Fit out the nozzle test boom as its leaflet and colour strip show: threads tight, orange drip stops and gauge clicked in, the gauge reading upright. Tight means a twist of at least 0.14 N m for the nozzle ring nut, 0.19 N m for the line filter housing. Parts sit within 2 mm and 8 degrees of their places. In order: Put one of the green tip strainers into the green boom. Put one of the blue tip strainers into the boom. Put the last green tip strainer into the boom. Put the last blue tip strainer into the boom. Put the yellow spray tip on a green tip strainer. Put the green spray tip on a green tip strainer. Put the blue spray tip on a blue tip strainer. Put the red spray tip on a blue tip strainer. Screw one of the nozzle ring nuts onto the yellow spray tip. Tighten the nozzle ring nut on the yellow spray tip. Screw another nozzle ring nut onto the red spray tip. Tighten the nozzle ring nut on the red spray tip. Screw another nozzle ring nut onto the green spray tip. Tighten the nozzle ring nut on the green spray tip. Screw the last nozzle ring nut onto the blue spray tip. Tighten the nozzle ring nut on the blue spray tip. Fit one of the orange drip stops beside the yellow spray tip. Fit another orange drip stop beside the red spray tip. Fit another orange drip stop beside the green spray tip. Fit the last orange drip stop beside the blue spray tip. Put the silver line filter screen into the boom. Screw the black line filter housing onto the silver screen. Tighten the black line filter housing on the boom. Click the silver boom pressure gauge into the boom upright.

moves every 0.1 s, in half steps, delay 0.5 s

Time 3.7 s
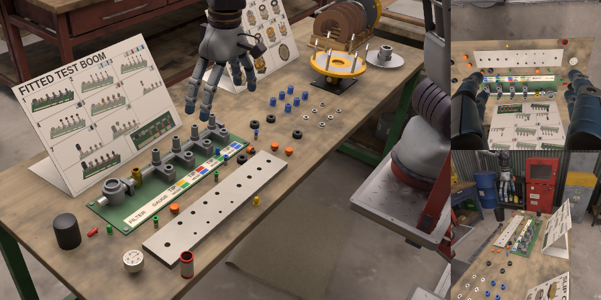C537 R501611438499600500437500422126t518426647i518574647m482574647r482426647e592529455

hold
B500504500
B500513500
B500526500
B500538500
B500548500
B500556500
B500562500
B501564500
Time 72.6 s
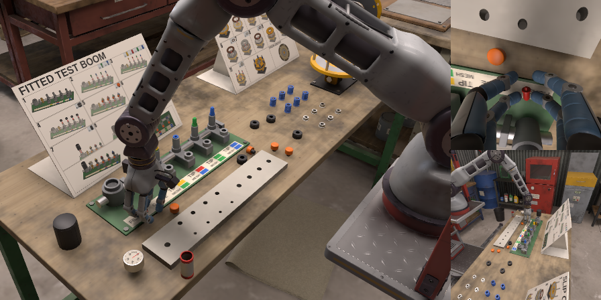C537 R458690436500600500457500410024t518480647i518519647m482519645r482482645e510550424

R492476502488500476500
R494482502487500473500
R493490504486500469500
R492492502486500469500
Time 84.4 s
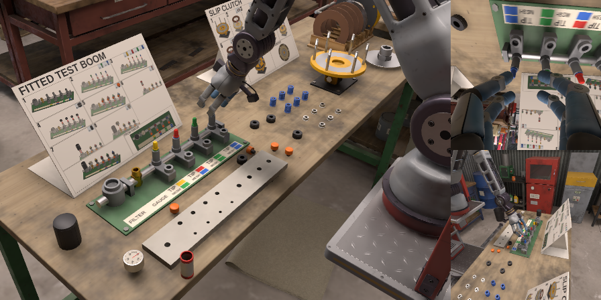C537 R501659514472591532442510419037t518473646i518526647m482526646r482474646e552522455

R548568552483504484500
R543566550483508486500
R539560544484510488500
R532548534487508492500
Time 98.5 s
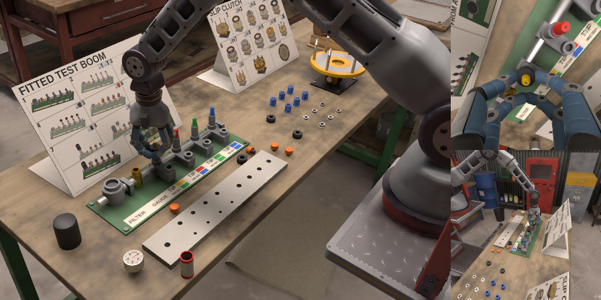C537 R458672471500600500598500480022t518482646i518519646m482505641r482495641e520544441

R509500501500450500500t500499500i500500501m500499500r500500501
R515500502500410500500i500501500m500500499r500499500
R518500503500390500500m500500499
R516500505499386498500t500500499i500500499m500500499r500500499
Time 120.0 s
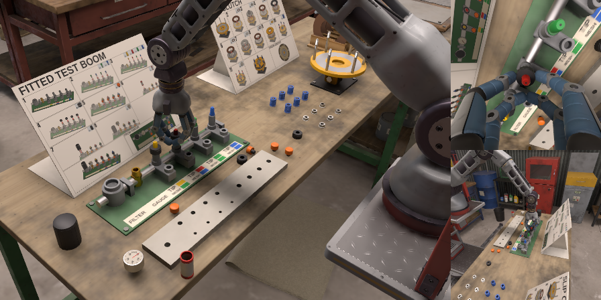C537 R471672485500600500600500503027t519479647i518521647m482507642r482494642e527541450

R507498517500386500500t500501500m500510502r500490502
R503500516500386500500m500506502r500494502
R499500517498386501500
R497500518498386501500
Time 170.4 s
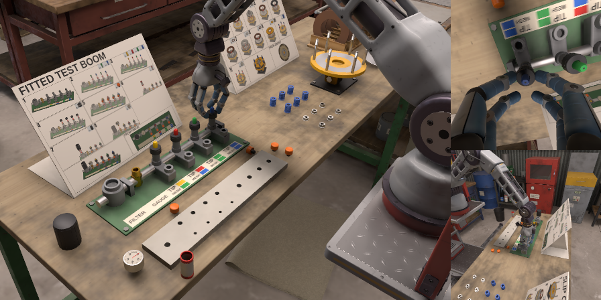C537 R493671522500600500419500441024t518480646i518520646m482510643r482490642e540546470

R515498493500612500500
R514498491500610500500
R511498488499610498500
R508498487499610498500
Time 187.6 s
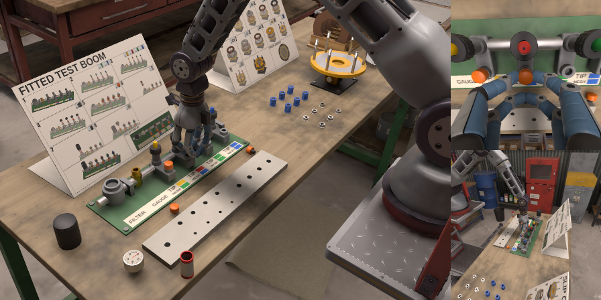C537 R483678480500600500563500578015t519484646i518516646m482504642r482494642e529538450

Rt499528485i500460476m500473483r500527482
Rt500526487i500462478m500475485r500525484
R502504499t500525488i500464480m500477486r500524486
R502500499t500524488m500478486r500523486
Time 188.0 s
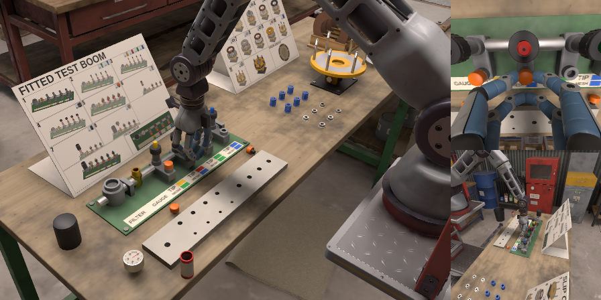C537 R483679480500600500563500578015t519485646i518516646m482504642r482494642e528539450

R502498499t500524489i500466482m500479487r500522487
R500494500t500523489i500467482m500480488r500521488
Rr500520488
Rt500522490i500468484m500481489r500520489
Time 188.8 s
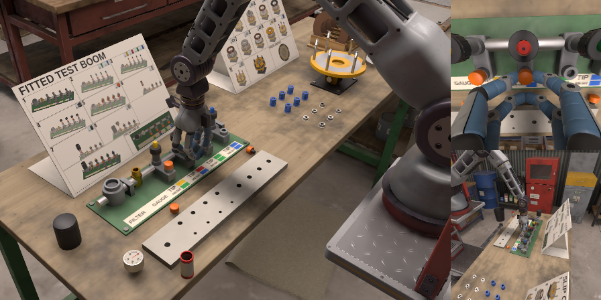C537 R483678480500600500563500578016t518484646i518516646m482504642r482494643e529539450

R500506500t500532482i500456471m500469478r500532477
R500508500i500455470m500469477
R500510500
R500512500
R502512499
R502512499
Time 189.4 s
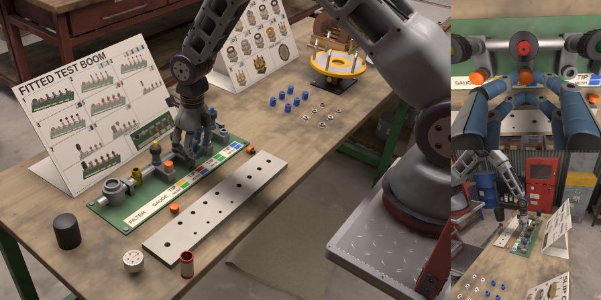C537 R483679480500600500563500578015t518485646i518516646m482504642r482494643e528539450

Rt500530484i500458473m500471480r500530479
R501508502t500527486i499461477m500475484r500526483
R501504502t500525488i499464480m500477486r500524485
R500502500t501523489i499466482m500479488r500522487
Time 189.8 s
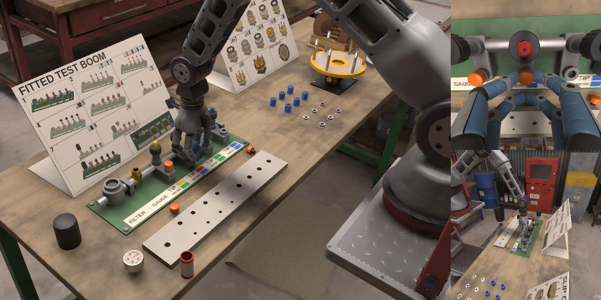C537 R483680479500600500563500578015t518485646i518516646m482504642r482494643e528539450

R500500500t501522490i499467483m500481489r500521488
R500496500t500521490i499469484m500482489r500519489
R501494502t500521491i499470485m500483490r500518490
Rt500520491i499471486m500484491r500517491
Rt500520491i499472486r500516491
R500496500t500519491i499473487m500486492r500515492
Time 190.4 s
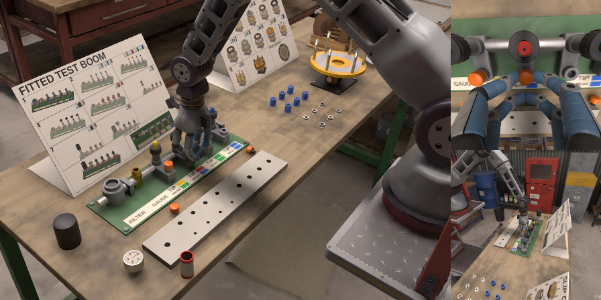C537 R483680479500600500563500578016t519484646i518516646m482504642r482494643e528539450

Rt500518492i499475488m500487493r500514493
Rt500513495i499481492m500490495r500510495
R500498500t500505499i500493498m500496499r500504499
Rt500499500i500501500m500499500r500500499
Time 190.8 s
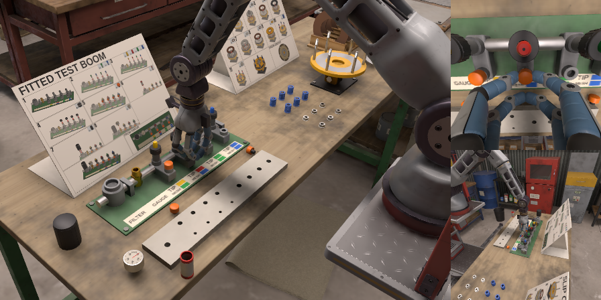C537 R483679480500600500563500578018t519483647i518516647m482505643r482493644e528539450

Rm500501500r500500499
R500496500t500500499r500500499
R499480498500498500500t500500499i500500499m500501499r500500499
R498464494500490500500t500497499i500502499m500502499r500498500
R495458483500462500500t500493500i500506499m500510501r500490501
R490462469500432500500t500495501i500506500m500514503r500488503
R487474458500412500500m500513504r500489503
R486488454500404500500m500509502r500493502
R485498452498400501500m500505501r500496501
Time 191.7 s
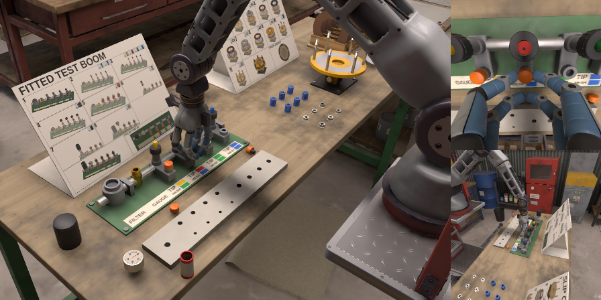C537 R483676479500600500562500579020t519482646i518518647m482506643r482491643e530536449

R487502452498398501500
R485506452498398501500
R485508452500398500500
R485514452500398500500
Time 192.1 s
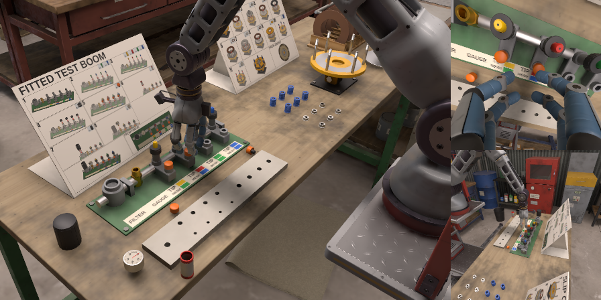C537 R481669471500600501505499600032t519476647i518523646m482520646r482479646e531532442

R485518452498400501500
R486528456498402501500
R486534456500404500500
R487536460500412500500
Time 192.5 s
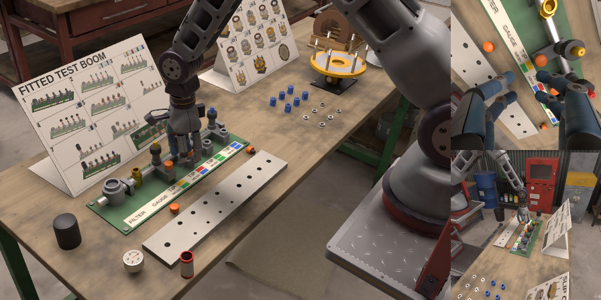C537 R477670461500600501434500575032t519476647i518524646m482523646r482477646e528531437

R489534464498420501500
R493528471498436501500
R493522477500454500500
R496512489500474500500
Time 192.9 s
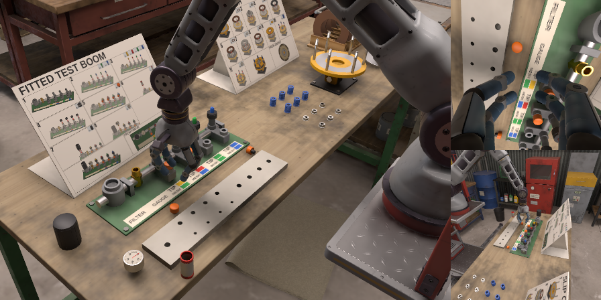C537 R475675452500600500402500520032t519476647i518524646m482523646r482477646e523535432

R499504496
hold
hold
R500510500
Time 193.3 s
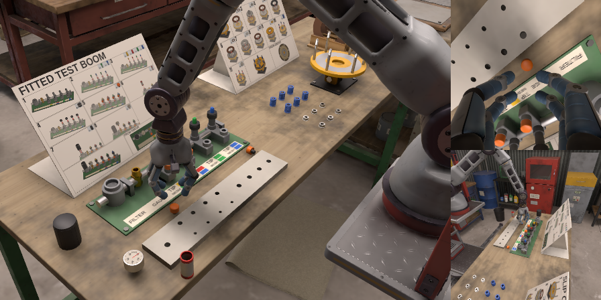C537 R473681445500600500406500467032t519476647i518524646m482523646r482477646e519539429

R499522498
R499528498
R498526501t500503499i500499500m500499500r500501500
R498520501t500506499i500496500m500496500r500505500
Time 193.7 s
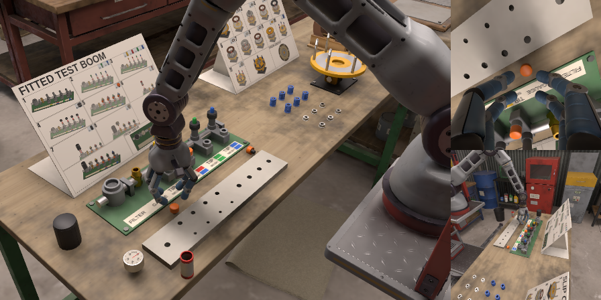C537 R472683444500600500408500460032t519476647i518524646m482523646r482477646e519539429

R500512500t500505500
Rt500504500i500496500m500496500r500505500
R500502500t500504500i500496500m500496500r500505500
Ri500496500m500496500
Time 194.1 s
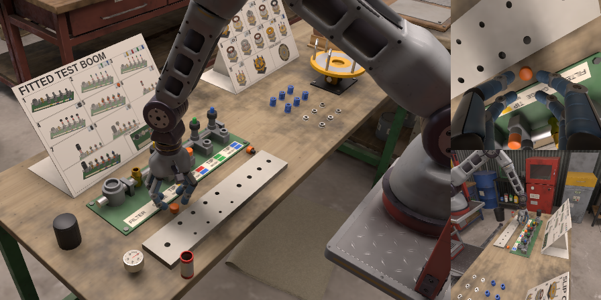C537 R472688443500600500408500460031t519477647i518523646m482523646r482477646e516543429

Rt500501499i500498499m500498499r500502499
Rt500506497i500490496m500492497r500509496
Rt500511495i500483493m500486494r500515493
R503498501500502500500t500513495i500482493m500485494r500516493
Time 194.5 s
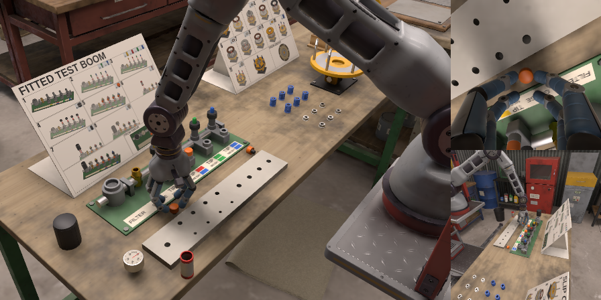C537 R472689443500600500408500460020t519483646i518519647m482518646r482484646e515544430

R505486509500512500500t500513495i500482493m500489495
R508470518500526500500t500513495i500482493m500492497
R515458535500550500500r500507497
R524452551500572500500
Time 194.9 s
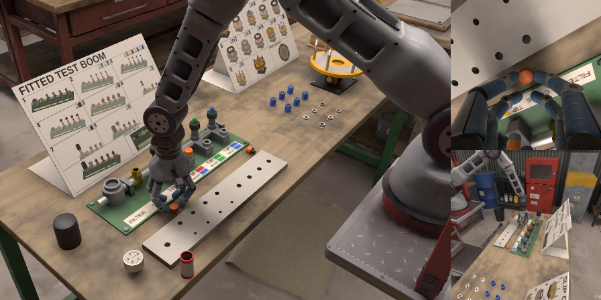C537 R472689443500600500408500460018t519484646i518517646m482510643r482492643e515544430

R528450563500586500500
R532456568500594500500
R533466571502600499500
R533472573501604497500
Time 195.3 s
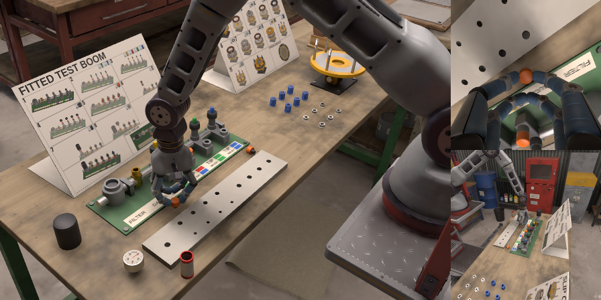C537 R474684447500600500402500480017t519484646i518517646m482507642r482495642e519540432

R533476573499606498500
R534478575500606500500
R536486575502606499500
R536494575502606499500
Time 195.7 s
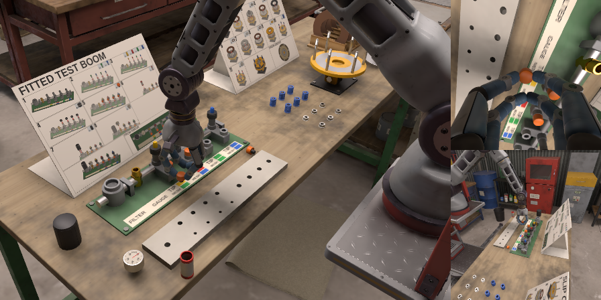C537 R481674462499600500412499547017t519484646i518517646m482507643r482495642e528533439

R533504571500600500500
R530510564499590498500
R524512551501572497500
R516510537502554499500
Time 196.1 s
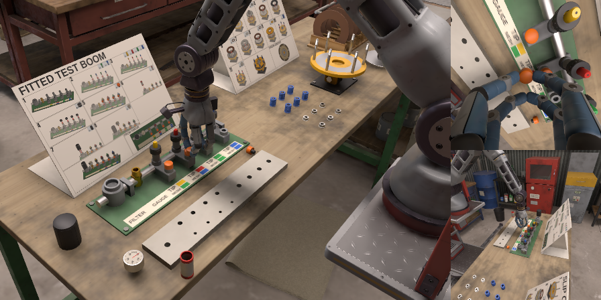C537 R488670478500600500472500596017t519484646i518517646m482507643r482495642e534531447

R508506520500530500500
R502502508500510500500
R500500500
hold
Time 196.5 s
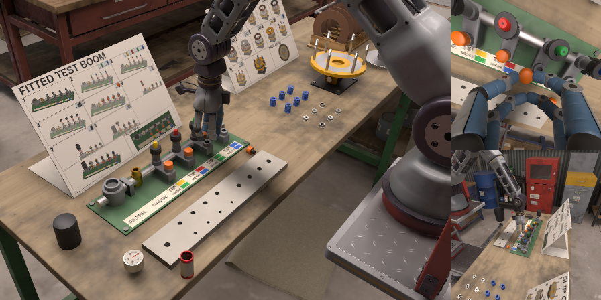C537 R495672493500600500541500591017t519484646i518517646m482507643r482495642e538533456

R500502500t500515494i500478491m500489495r500511495
R500510500t500520491i500471486m500482490r500517490
R500518500t500524488i500466482m500477486r500522486
R500518500t500530484i500459475m500471480r500529480
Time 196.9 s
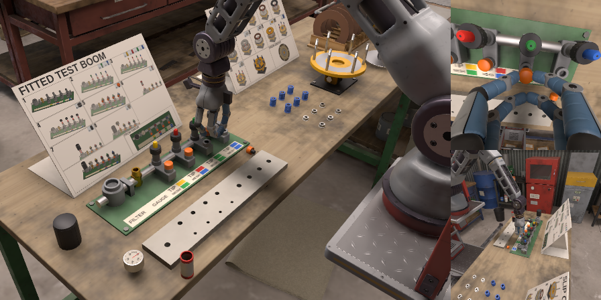C537 R496672494500600500549500587017t519484646i518517646m482507643r482495642e539534457

R500514500t500530483i500458473m500470479r500530479
R499512498t500531482m500469478
R499512498i500457472r500530479
R500512500
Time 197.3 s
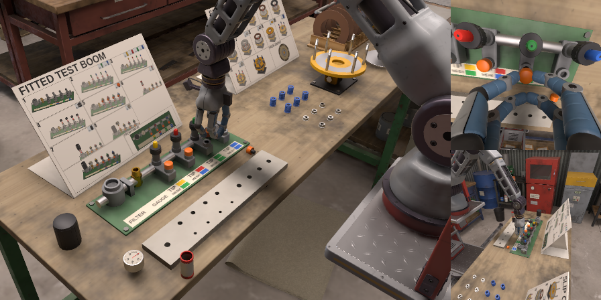C537 R496674494500600500549500587016t519485646i518516645m482506642r482496642e538535458

R500512500
R500510500
R500508500
R500508500
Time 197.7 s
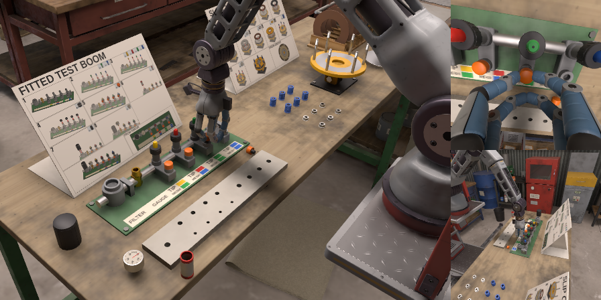C537 R496677494500600500549500587015t519486645i518517645m482506642r482496641e537537459

R502510499t500529483i500458474m500470479r500529480
R502510499t500528485i500460477m500472482r500527482
Rt500527486i500461478m500473483r500526484
R500504500t500526486i500462478m500474483r500525484
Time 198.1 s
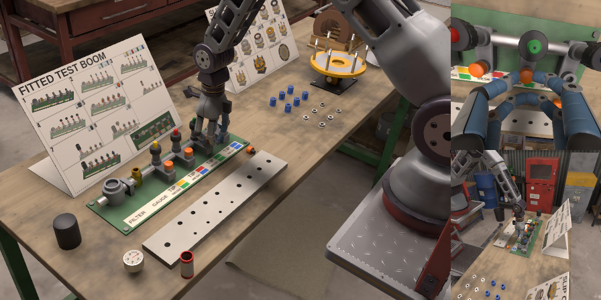C537 R496679494500600500549500587015t519486645i518517645m482506642r482496641e536538459

R500500500i500463479m500475484
R500496500t500525487i500464480m500476485r500524485
R500494500r500523485
Rt499524488i500465481m500476486r500523486
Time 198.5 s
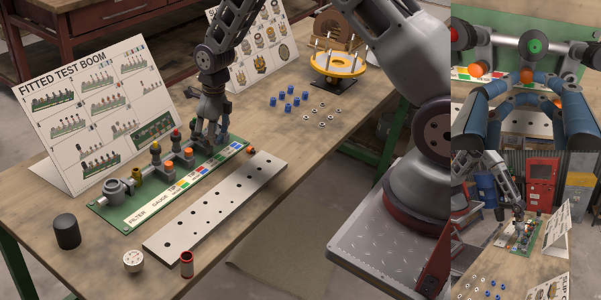C537 R496679494499600500549500587015t519486645i518517645m482506642r482496642e536538459

Rm500477486r500522486
hold
Rt500523488i500466482m500478487r500521487
Rt500518492i500474488m500483491r500516491
Rt500506498i500491497m500494498r500506498
R500498500t500499500i500499500m500500501r500500501
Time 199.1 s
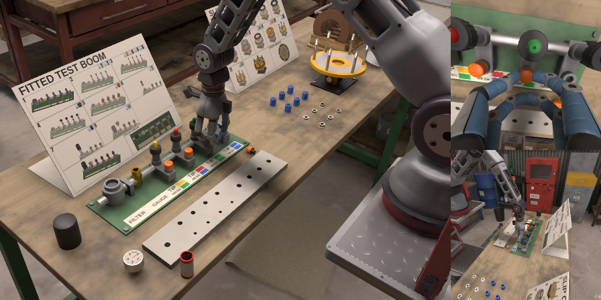C537 R496679494500600500549500587016t518485646i518517646m482506642r482496642e536538459

Ri500501500m500500499r500499500
R500496500t500500499m500500499
R502482499501494502500t500500499m500500499r500500499
R506470500503484503500t500498499i500502499m500502499r500498499
R513470502505468509500t500494500i500506499m500509501r500490501
R518480503504452513500t500498501i500502500m500508502r500490503
R522490504502444514500t500496501i500504501m500511503r500487504
R523498505502440514500t500496501i500504501m500510503r500489503
